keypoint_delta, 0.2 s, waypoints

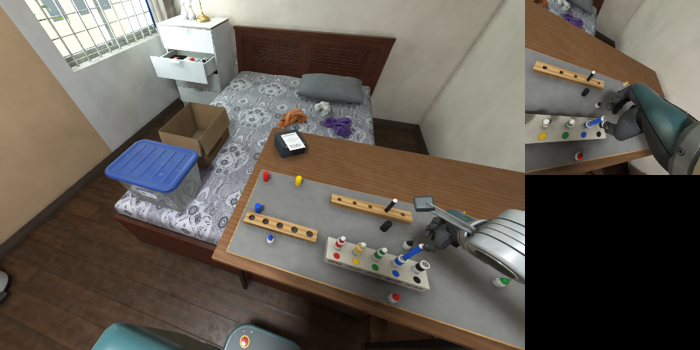R 389 449 189, 0 100 0, 67 0 74, 21, tips 15 29 124, 24 65 125, 6 65 125, -10 40 65, -22 39 60. Base. Camera 1446, 0 75 66, 100 0 0

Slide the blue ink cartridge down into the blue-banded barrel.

R501501501496499496502499503t500500500i500501500m500501500r500500500l500500499
